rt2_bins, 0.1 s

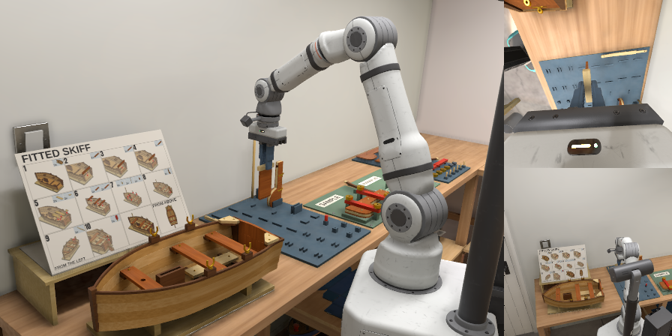R 499 -251 255, 0 0 -100, 93 -36 0, 12. Camera 46 1097 698, 33 -89 -30, -93 -36 4

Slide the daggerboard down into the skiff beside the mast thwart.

0 131 147 132 128 128 128 255
